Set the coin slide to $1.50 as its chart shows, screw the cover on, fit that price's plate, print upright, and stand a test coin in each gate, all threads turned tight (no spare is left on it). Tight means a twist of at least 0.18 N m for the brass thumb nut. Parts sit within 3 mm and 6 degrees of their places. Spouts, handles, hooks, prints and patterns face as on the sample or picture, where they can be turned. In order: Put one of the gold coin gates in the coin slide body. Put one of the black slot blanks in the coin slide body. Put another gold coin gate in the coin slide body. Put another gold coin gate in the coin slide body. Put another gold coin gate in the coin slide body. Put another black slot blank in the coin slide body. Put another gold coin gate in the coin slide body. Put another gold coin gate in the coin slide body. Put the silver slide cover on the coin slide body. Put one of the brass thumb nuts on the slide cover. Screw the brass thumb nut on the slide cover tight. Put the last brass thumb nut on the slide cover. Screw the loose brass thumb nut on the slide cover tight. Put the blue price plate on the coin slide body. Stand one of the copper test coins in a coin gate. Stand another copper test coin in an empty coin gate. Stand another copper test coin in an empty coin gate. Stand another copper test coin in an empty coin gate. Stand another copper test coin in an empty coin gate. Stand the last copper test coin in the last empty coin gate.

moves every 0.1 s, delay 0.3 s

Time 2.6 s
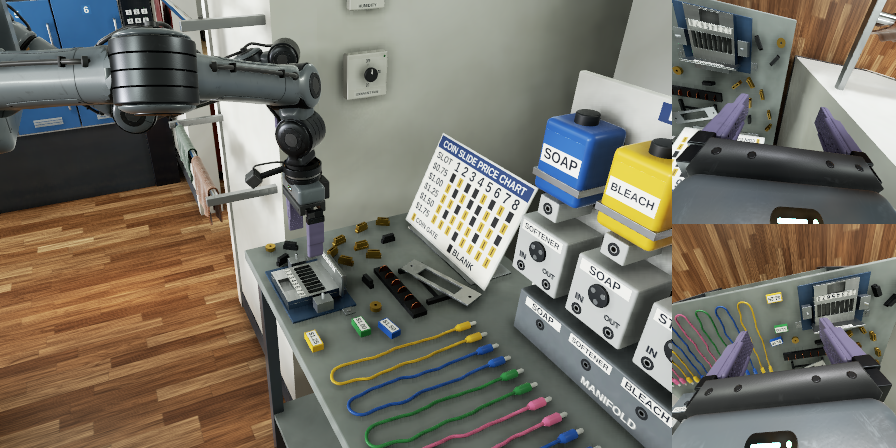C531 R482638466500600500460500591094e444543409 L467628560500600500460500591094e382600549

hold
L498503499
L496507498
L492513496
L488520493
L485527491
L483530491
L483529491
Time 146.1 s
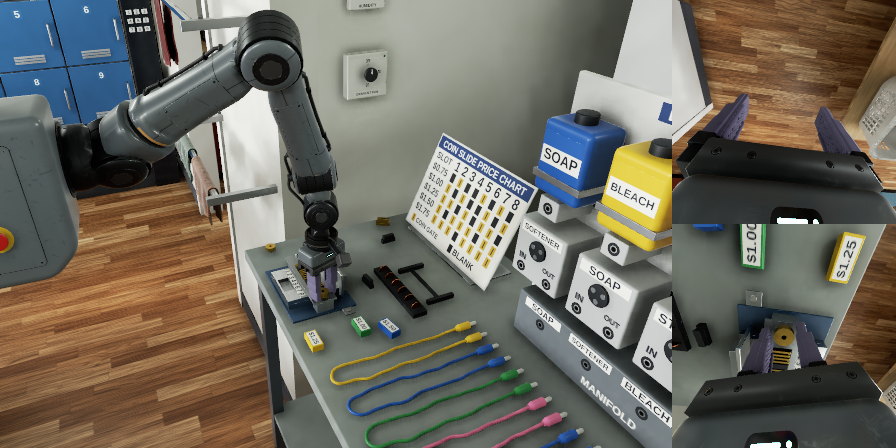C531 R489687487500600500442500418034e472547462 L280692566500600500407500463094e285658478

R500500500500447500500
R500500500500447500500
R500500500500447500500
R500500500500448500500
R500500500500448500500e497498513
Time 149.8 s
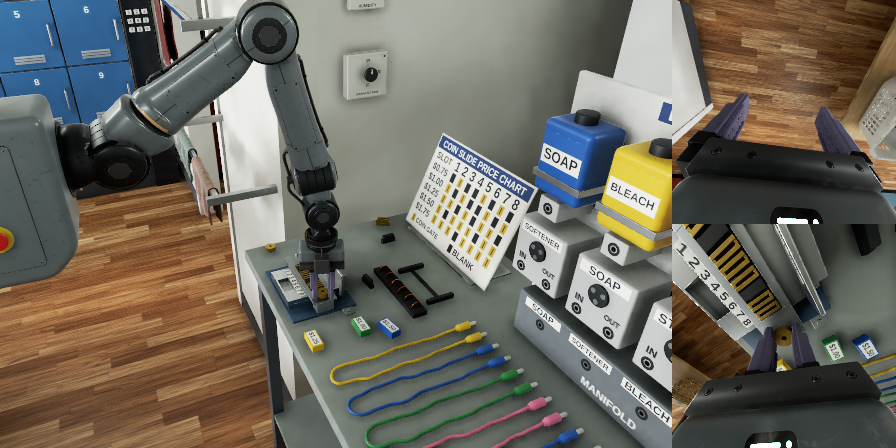C531 R489687487500600500599500486024e469544479 L280692566500600500407500463094e285658478

R499500500501545500500
R499500500500544501500e503502483
R499500500500545501500
R499500500501545501500
R499500500501544501500
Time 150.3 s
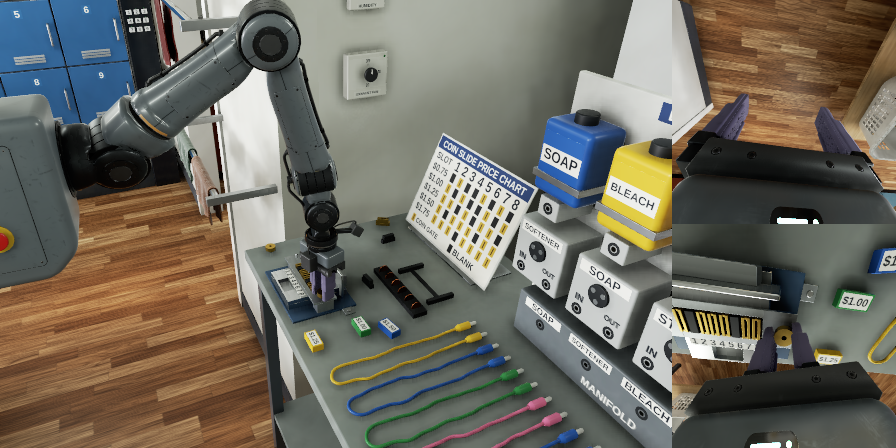C531 R489687487500600500554500416024e471545472 L280692566500600500407500463094e285658478

R499500501501544500500
R499500501501542500500
R499500501501540501500
R499500501501538501500
R500500501500536500500e502506485
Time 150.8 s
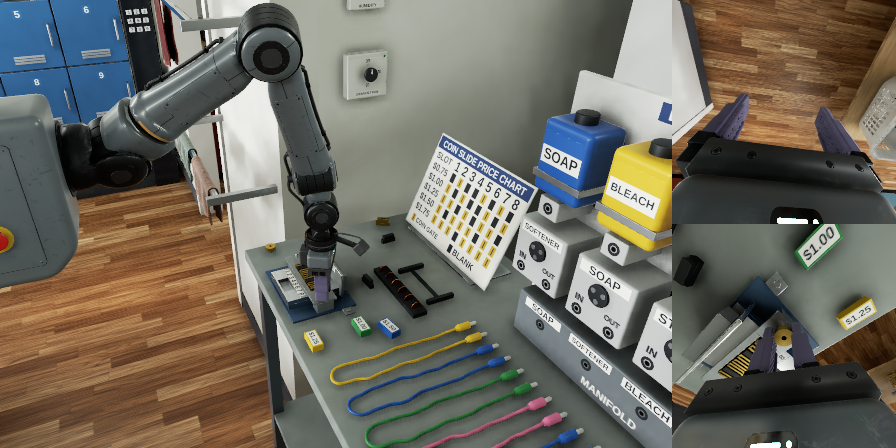C531 R489687487501600500474500404024e472546465 L280692566500600500407500463094e285658478

R501500500500534500500
R501500500501530500500
R500500500500518500500
hold
hold
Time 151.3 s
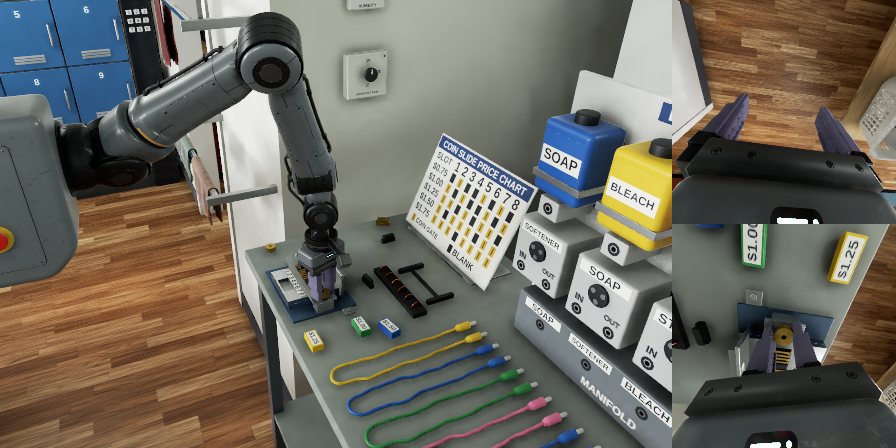C531 R489687487500600501421501439027e473549458 L280692566500600500407500463094e285658478

hold
R500500500500500500510
hold
hold
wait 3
R500498500
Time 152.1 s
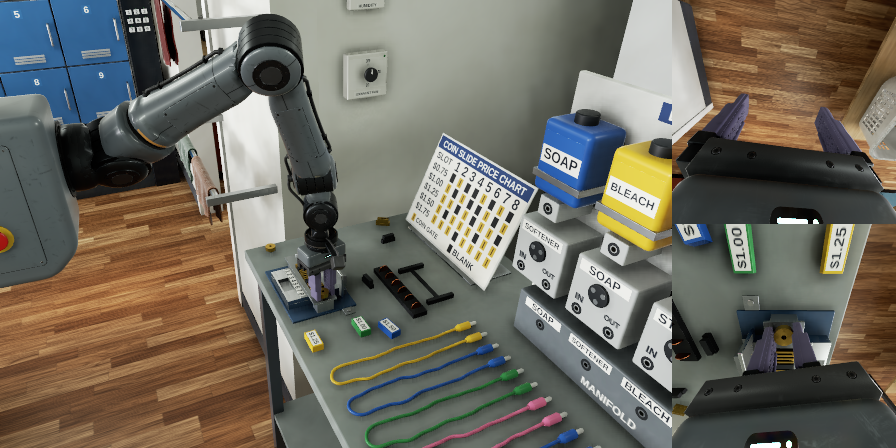C531 R489687487500600501418501443036e473549458 L280692566500600500407500463094e285658478

R500495500
R498490503500498500500
R496484508500495500500
R491484515500492500505
R485489524500487500500
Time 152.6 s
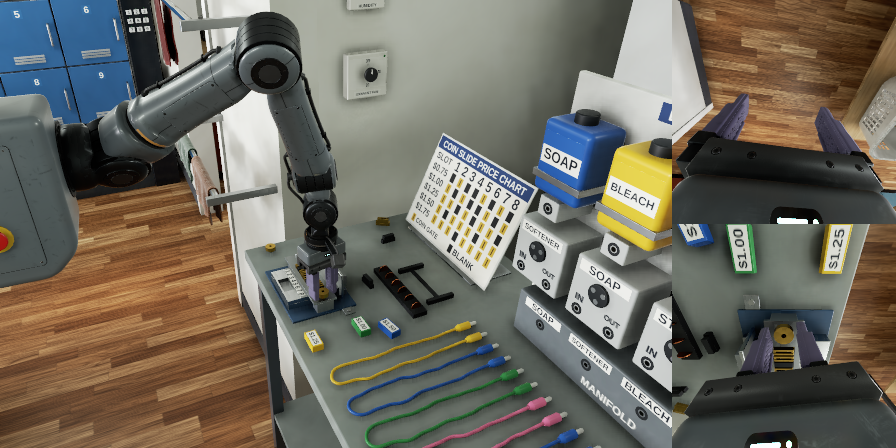C531 R489683488500600501419501441036e472547457 L280692566500600500407500463094e285658478

R481496532500484501500
R479500535500483500500
R478501536500483500500
R478501537500483500500
R479501537500483500500
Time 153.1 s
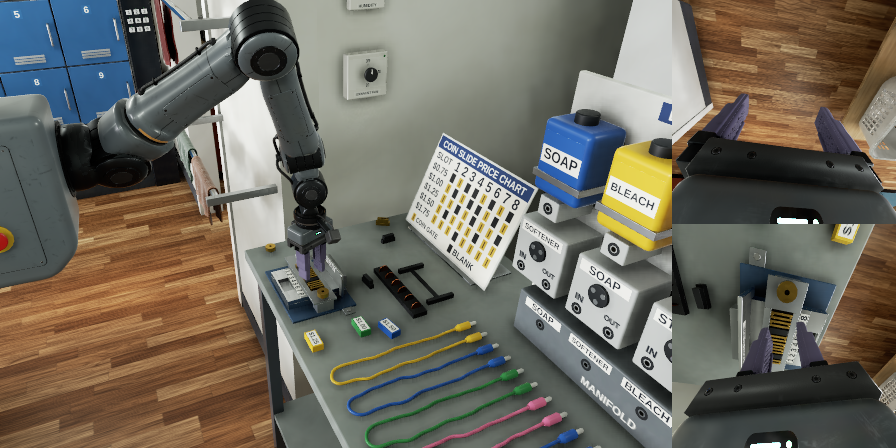C531 R479680503500600501438501421041e471545464 L280692566500600500407500463094e285658478

R478502537500483500500
R479503536500483500500
R479504536500483500500
R479506536500483500500
R478508536500483500500
